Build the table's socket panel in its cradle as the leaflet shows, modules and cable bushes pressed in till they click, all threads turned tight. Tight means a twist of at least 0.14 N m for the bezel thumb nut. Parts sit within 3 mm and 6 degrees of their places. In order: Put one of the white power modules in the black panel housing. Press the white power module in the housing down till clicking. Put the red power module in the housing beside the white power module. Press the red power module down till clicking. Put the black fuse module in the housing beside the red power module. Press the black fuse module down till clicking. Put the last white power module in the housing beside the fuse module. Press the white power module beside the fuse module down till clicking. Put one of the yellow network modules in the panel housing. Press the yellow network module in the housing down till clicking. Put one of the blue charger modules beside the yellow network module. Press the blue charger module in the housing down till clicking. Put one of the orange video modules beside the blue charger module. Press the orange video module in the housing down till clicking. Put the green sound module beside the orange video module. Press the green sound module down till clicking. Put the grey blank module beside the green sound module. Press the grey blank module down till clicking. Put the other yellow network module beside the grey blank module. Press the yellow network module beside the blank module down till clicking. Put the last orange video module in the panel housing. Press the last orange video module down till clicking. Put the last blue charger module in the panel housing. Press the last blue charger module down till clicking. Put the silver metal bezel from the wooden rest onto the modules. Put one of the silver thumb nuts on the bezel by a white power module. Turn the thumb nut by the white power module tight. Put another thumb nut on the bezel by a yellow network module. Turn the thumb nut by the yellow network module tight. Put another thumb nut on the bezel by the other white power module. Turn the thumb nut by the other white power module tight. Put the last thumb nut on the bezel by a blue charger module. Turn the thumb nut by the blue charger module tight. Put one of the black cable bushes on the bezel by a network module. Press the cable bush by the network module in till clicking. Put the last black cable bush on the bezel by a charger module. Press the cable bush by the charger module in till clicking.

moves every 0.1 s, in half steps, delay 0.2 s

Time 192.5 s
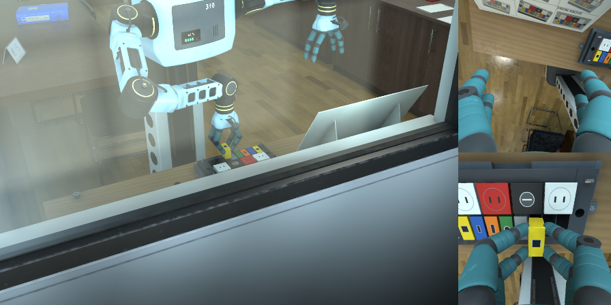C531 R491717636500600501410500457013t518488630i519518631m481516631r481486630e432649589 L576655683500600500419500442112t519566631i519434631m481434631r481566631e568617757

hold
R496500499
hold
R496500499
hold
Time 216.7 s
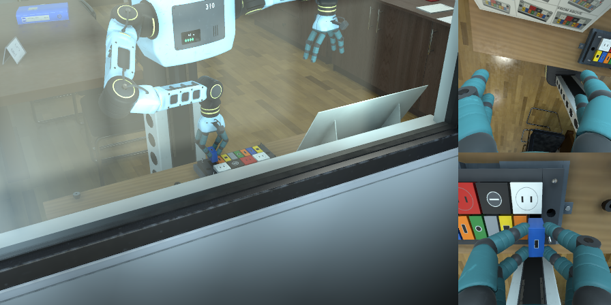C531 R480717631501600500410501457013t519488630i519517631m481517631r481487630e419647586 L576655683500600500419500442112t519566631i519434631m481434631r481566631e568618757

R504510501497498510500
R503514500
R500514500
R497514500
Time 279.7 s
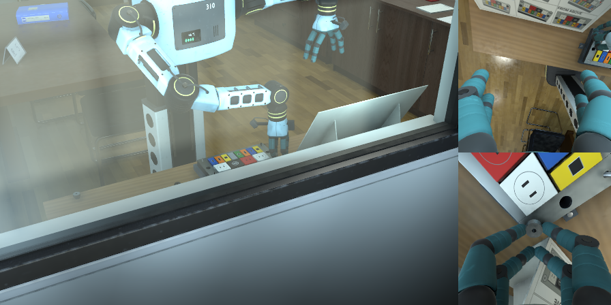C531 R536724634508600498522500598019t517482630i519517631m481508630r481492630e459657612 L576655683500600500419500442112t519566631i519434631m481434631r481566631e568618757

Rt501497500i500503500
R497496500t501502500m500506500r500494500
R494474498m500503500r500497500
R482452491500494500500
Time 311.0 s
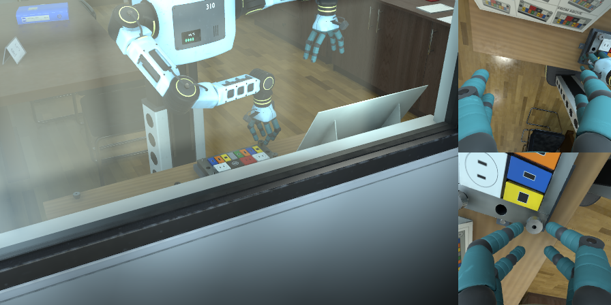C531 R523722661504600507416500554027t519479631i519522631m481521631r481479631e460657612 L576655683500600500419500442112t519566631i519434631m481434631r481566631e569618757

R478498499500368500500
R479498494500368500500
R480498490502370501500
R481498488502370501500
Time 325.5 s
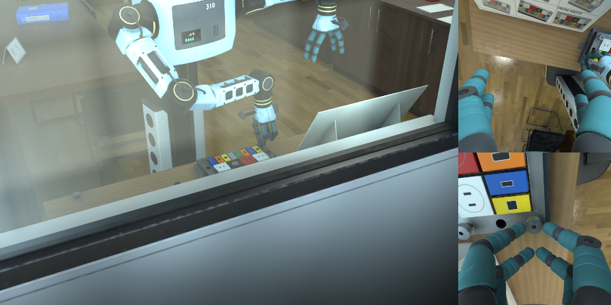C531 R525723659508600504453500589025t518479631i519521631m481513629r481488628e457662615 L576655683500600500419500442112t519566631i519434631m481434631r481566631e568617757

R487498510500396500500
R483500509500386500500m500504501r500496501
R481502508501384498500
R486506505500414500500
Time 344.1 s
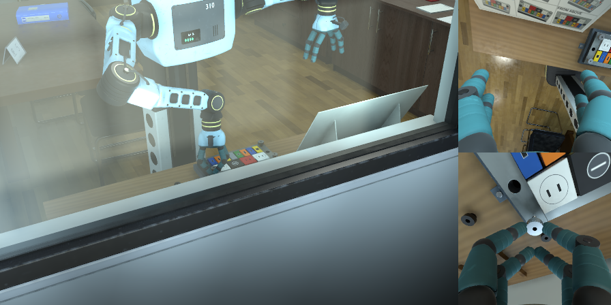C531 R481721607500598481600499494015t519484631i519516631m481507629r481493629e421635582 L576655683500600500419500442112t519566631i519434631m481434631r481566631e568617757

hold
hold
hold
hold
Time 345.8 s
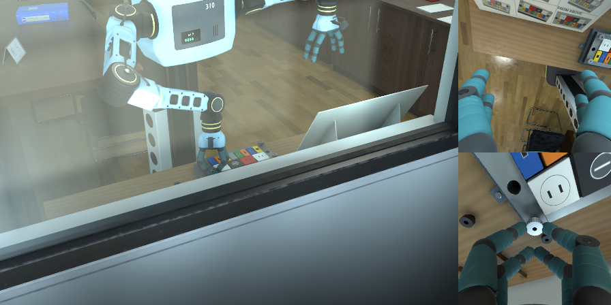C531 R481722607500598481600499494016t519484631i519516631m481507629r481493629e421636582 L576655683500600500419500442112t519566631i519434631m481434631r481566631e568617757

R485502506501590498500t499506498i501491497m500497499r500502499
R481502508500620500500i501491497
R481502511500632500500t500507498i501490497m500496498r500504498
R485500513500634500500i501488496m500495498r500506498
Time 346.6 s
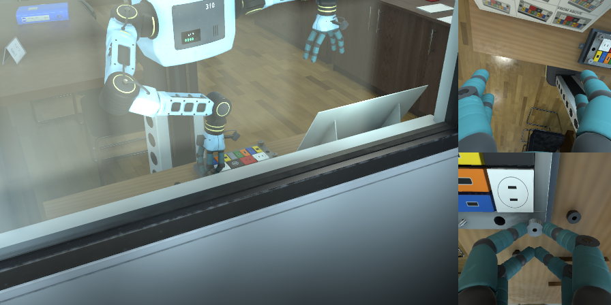C531 R477723611482598494525499403014t518485631i519516631m481506629r481494629e420645585 L576655683500600500419500442112t519566631i519434631m481434631r481566631e568617757

R502500517500634500500i501483493
R505500516498634499500i501483493
R509502514498634499500
R511502511500634500500
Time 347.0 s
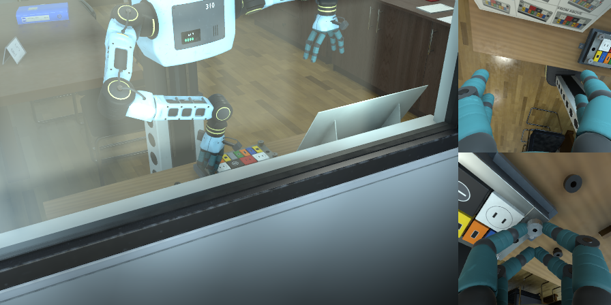C531 R477723614483598509446499416014t518485631i519516630m481505629r481494628e416649588 L576655683500600500419500442112t519566631i519434631m481434631r481566631e568617757

R514500508500634500500
R516500505500634500500
R516500502500634500500
R517502498500634500500
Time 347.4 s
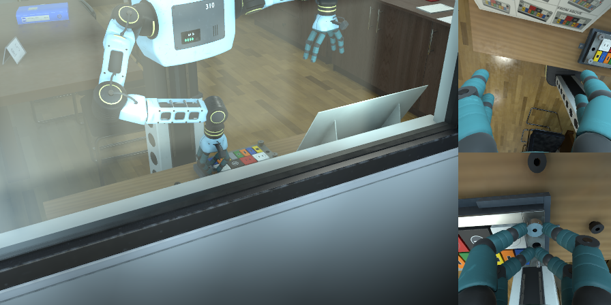C531 R480723616495598518401498483014t518485631i519516630m481505629r481494628e410653590 L576655683500600500419500442112t519566631i519434631m481434631r481566631e568617757

R515502494500634500500
R513502490500634500500
R510500487498634499500
R508500486498634499500
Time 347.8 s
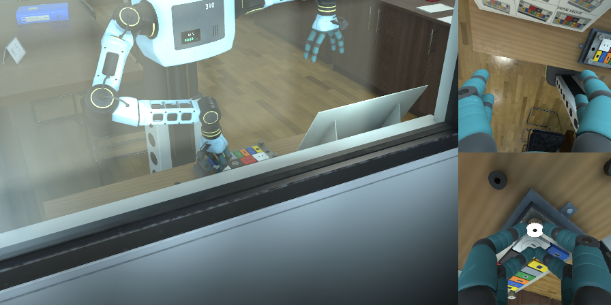C531 R484723615510598516421498561014t518485631i519516630m481505629r481494628e404656594 L575655683500600500419500442112t519566631i519434631m481434631r481566631e568617757

R505502484498634499500
R501502483500634500500
R496500482500634500500
R493502482500634500500e497532533
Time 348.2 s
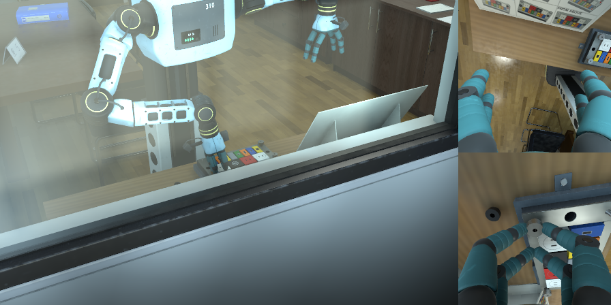C531 R485723612519598501501498600014t518485631i519516630m481505629r481494628e400661599 L576655683500600500419500442112t519566631i519434631m481434631r481566631e568617757

R489502484498634499500e503534535
R485502486498636499500
R484500488498628499500
R488500493500590500500
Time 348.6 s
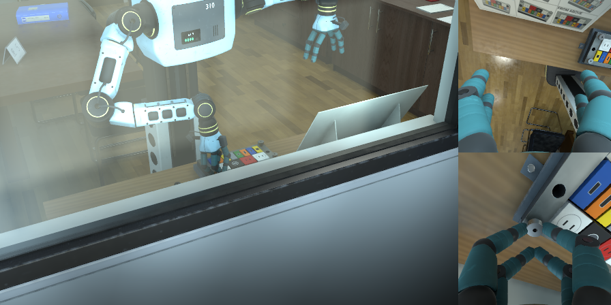C531 R484723609515598489567498574014t518485631i519516630m481505629r481494628e400667605 L576655683500600500419500442112t519566631i519434631m481434631r481566631e568618757

hold
hold
hold
hold
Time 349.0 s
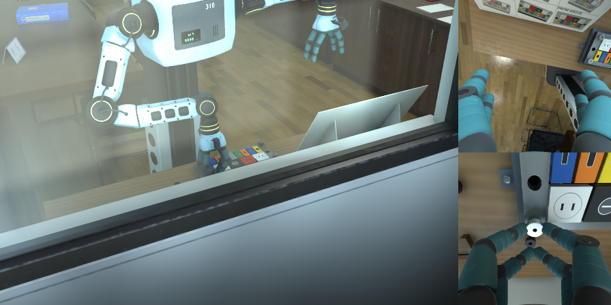C531 R483723608509598484591498542014t518485631i519515630m481505629r481494628e401670609 L576655683500600500419500442112t519566631i519434631m481434631r481566631e568617757

Rt500505498i500492497m500495498r500505498
Rt500499500i500499500m500501500r500501500
R500498500508492506500t500498500i500502500m500502500r500498500
R503498500516480512500t500496500i500505500m500504500r500496500
R508498503513442513500t500494500i500507500m500510501r500490501
R511496509507406508500i500506500m500512501r500489501
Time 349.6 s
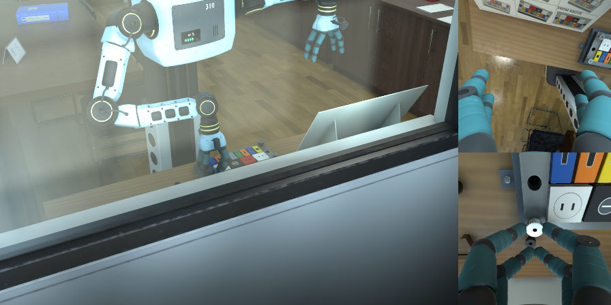C531 R483723608508599487589499545018t518483631i519518631m481507629r481492629e403670609 L576655683500600500419500442112t519566631i519434631m481434631r481566631e568618757

R510498513502380504500t500498500i500502500m500510501r500490501
R508498516502370501500m500507501r500494501
R503498520501368498500r500496501
R500498520501368498500
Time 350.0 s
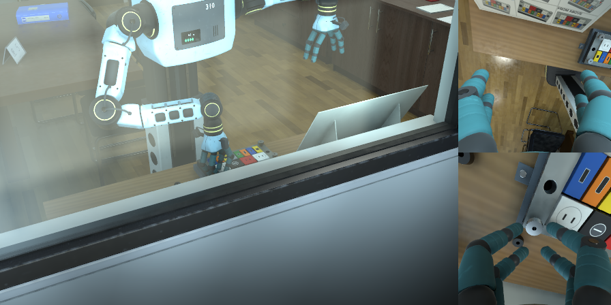C531 R485723610507600495551501586028t518478631i519523631m481518630r481482630e405666603 L576655683500600500419500442112t519566631i519434631m481434631r481566631e568618757

R495498519501368498500
R494500518500368500500
R489498517500368500500
R486498515500368500500
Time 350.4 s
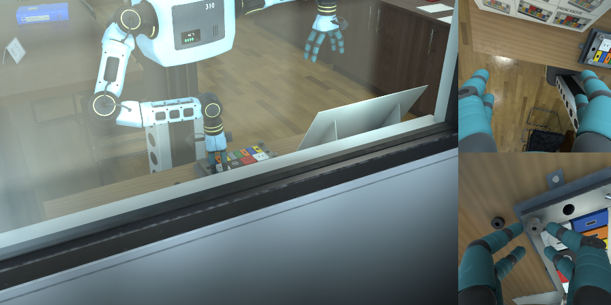C531 R485723613509600502472501596027t518479631i519522631m481521631r481479631e406661597 L576655683500600500419500442112t519566631i519434631m481434631r481566631e568618757

R483498512502368501500
R480500510502368501500
R478498506500368500500
R479498501501368498500
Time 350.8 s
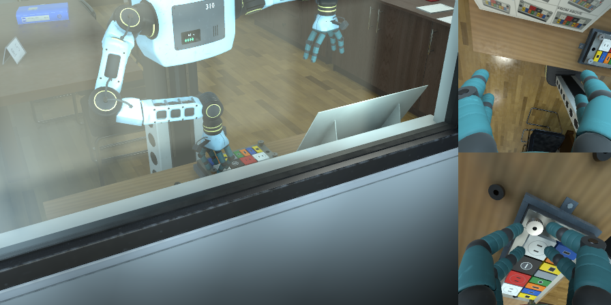C531 R483723616504600507411500546027t518479631i519522631m481521631r481479631e408656593 L576655683500600500419500442112t519566631i519434631m481434631r481566631e568618757

R480498497501368498500
R479500494502370501500
R482500491500370500500
R484498488500368500500
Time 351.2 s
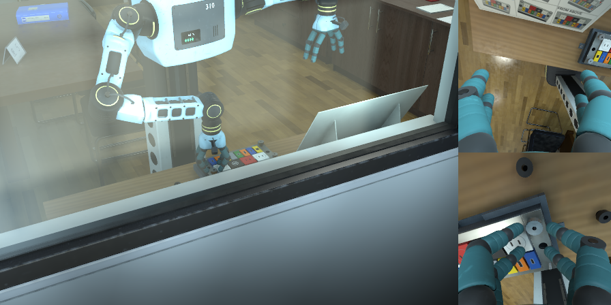C531 R479723616497600508409500458027t518479631i519522631m481521631r481479631e409652590 L576655683500600500419500442112t519566631i519434631m481434631r481566631e568618757

R487498485500368500500e517468481
R489498484500368500500
R493498482500368500500
R497498480500368500500
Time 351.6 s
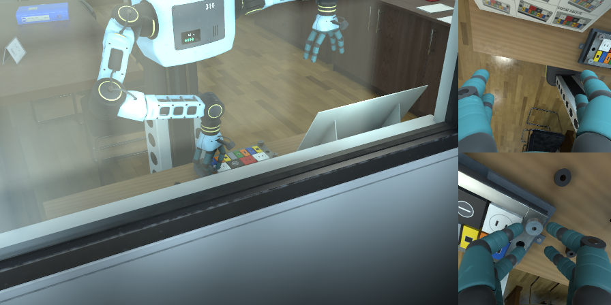C531 R477722614492600504459500409027t518479631i519522631m481521631r481479631e412646586 L576655683500600500419500442112t519566631i519434631m481434631r481566631e568617757

R502498481500368500500
R505500484502368501500
R509500484500368500500
R511500486500368500500
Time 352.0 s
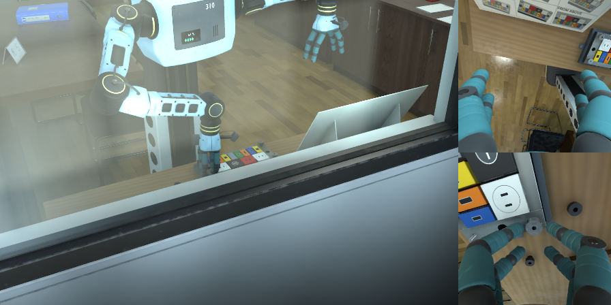C531 R477722610492600497538500408027t518479631i519522631m481521631r481479631e415642584 L576655683500600500419500442112t519566631i519434631m481434631r481566631e568617757

R514498488500368500500
R516498492500368500500
R517500498500368500500
R517502501500374500500
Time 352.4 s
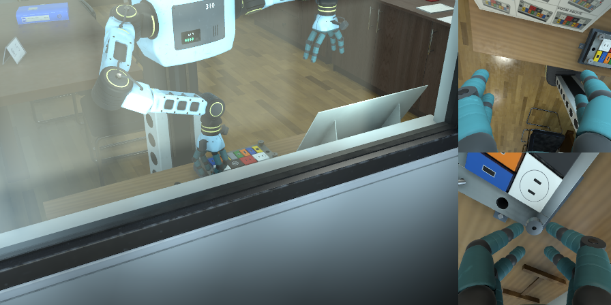C531 R479722607497600492594500465027t518479631i519522631m481521631r481479631e418637582 L576655683500600500419500442112t519566631i519434631m481434631r481566631e568617757

R512502501500412500500
R504502501500456500500
R499500502500486500500
hold
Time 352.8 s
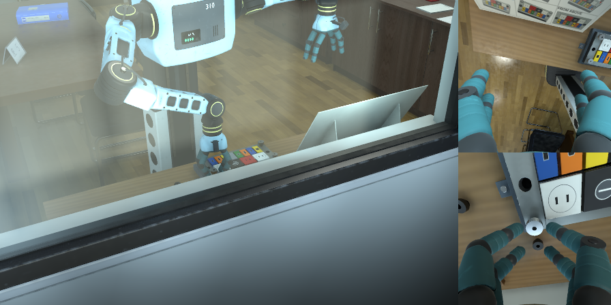C531 R482723607502600491595500530027t518479631i519522631m481521631r481479631e420634581 L576655683500600500419500442112t519566631i519434631m481434631r481566631e568617757

hold
Rt501504500i500495500m500496500r500504500
R497502500i500490500
R497502500500504500500t500504500i500494500r500504500
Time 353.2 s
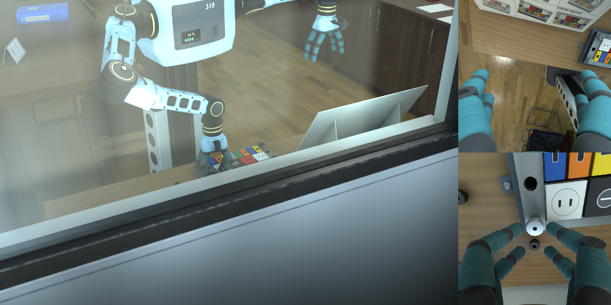C531 R482723607503600492594500533026t518479631i519521631m481521631r481479631e420634581 L576655683500600500419500442112t519566631i519434631m481434631r481566631e568617757

R497500500500510500500t500504500i500496500m500496500r500504500
R496500499500518500500t500504500i500502500m500496500r500504500
R493500500500532500500t500499500r500504500
R488500499500566500500t500502499i500495499m500497499r500503499
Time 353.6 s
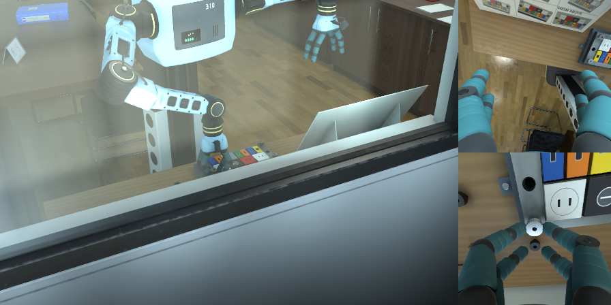C531 R482723607502600492596500528017t519483631i519517631m481516631r481484631e420634581 L576655683500600500419500442112t519566631i519434631m481434631r481566631e568617757

R484500501498600499500t500508497i500485495m500490496r500510496
R479500504498622499500t500514495i500478491m500482492r500518492
R480500507498630499500t500515494i500478490m500482491r500518491
R480498510500632500500t500516494i500477490m500487494
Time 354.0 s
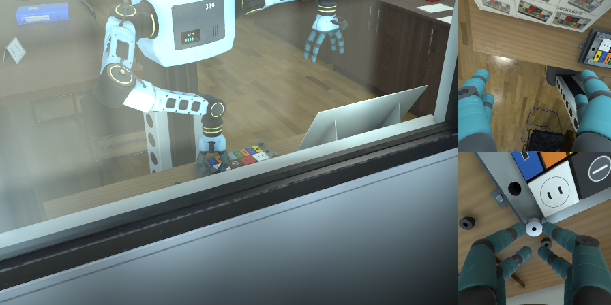C531 R480723607497600491594500467015t519484631i519515631m481506627r481494627e418638582 L576655683500600500419500442112t519566631i519434631m481434631r481566631e568617757

R482498514500634500500r500512494
R487498517500634500500
R491500518498634499500i500477489
R494500521498632499500
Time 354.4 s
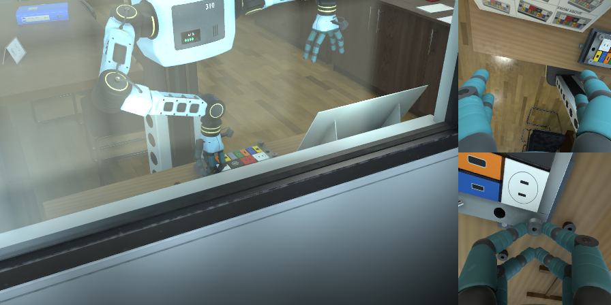C531 R477723610492600496549500413014t518485631i519516631m481506627r481494627e415643584 L576655683500600500419500442112t519566631i519434631m481434631r481566631e568617757

R497500520500632500500
R501498518500632500500
R505498519500632500500
R509498517500634500500
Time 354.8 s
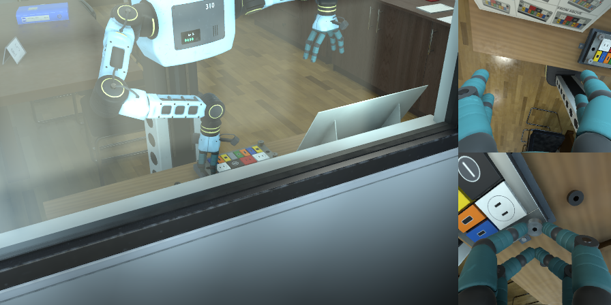C531 R477723613491600503470500404014t518485631i519516631m481506628r481494627e412648587 L576655683500600500419500442112t519566631i519434631m481434631r481566631e568617757

R512500514498634499500
R514500511498634499500e487520513
R515500507498632499500
R518498503500632500500
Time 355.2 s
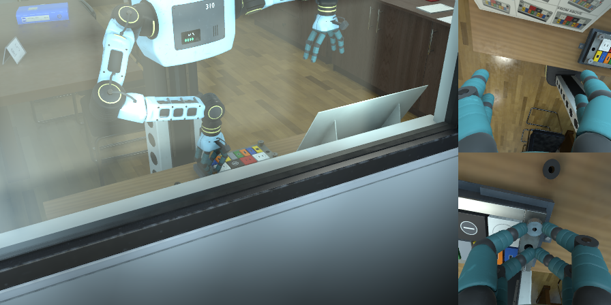C531 R479723616496600508410500457014t518485631i519515631m481506628r481494627e410652590 L576655683500600500419500442112t519566631i519434631m481434631r481566631e568617757

R517498501500632500500
R516498495500634500500
R514498491498634499500
R511498489498634499500
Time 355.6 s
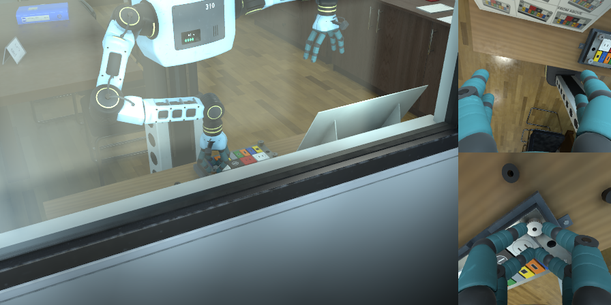C531 R483723616503600509407499536014t518485631i519516631m481506628r481494627e408656593 L576655683500600500419500442112t519566631i519434631m481434631r481566631e568618757

R510500487498632499500
R507500485500632500500
R503498482500632500500
R499498482500634500500
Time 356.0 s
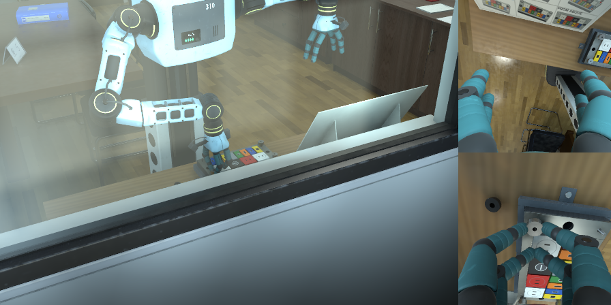C531 R485723613508600504463500593014t518485631i519516631m481506628r481494627e406661597 L576655683500600500419500442112t519566631i519434631m481434631r481566631e568618757

R496498482500634500500
R491498483497632500500
R487498485497632500500
R484498488499632502500
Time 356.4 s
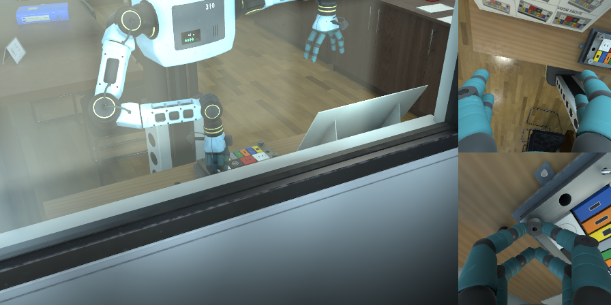C531 R485723609508600496551500586014t518485631i519516631m481506628r481494627e405666603 L576655683500600500419500442112t519566631i519434631m481434631r481566631e568618757

R483498489500626500500
R488498493500588500500
hold
hold
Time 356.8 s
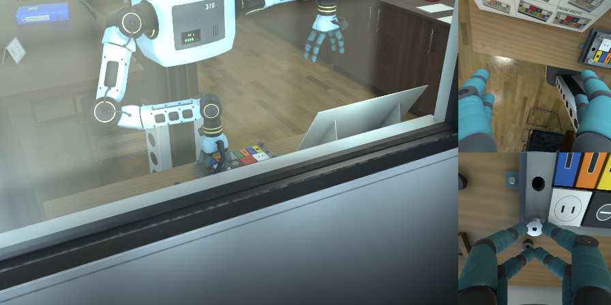C531 R483723607503600492592500538014t518485631i519515631m481506628r481494627e404671610 L576655683500600500419500442112t519566631i519434631m481434631r481566631e568618757

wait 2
Rt500508497i500488495m500494497r500506497
R499496502t500501500i500501500m500499500r500500499
R499496502500494500500t500498500i500502500m500502500r500498500
R500496503500480500500t500496500i500504500m500504500r500496500
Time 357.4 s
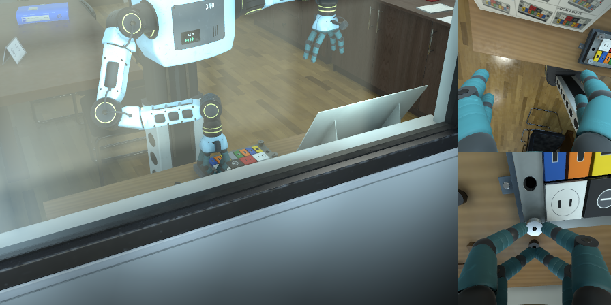C531 R483723607503600492594500534015t519485631i519516631m481506628r481494628e404672610 L576655683500600500419500442112t519566631i519434631m481434631r481566631e568618757

R506496505500442500500t500494499i500505499m500509501r500492501
R510498510500404500500t500495500i500504500m500511502r500490502
R510498513500378500500t500498500i500502500m500510503r500490503
R508498516500368500500m500507502r500493502e504464455
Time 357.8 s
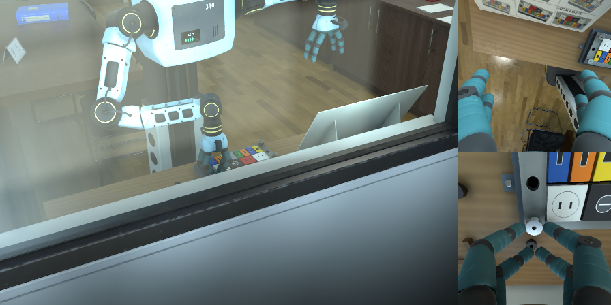C531 R483723608504600492585500553024t519479631i519520631m481511628r481488628e405670607 L576655683500600500419500442112t519566631i519434631m481434631r481566631e568618757

R505498516501366498500m500505501
R501498518501366498500r500497501
R497498520503366500500
R494500521502366501500
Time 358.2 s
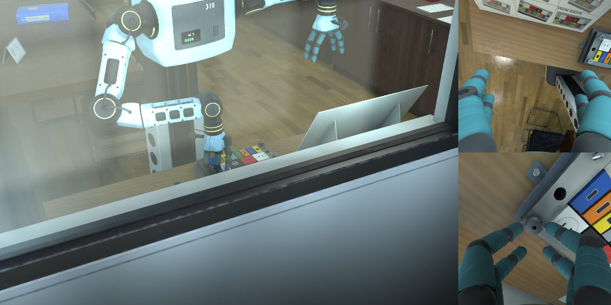C531 R485723611509600498521500598027t519478631i519521631m481520631r481480630e405664600 L576655683500600500419500442112t519566631i519434631m481434631r481566631e568618757

R491500518500366500500
R488500516500366500500
R485498513501366498500
R481498511500366500500
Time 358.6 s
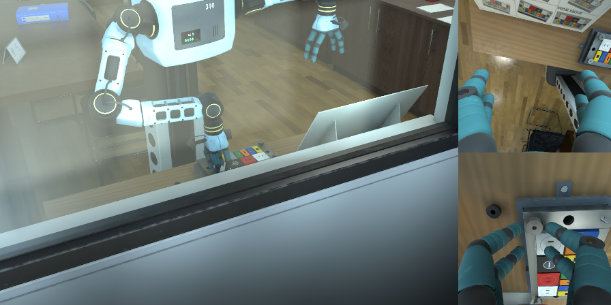C531 R485723614507600505442500582027t519479631i519521631m481521631r481479631e407659595 L576655683500600500419500442112t519566631i519434631m481434631r481566631e568618757

R480498507500366500500
R478498503500366500500
R478498499502366501500
R478498496502366501500
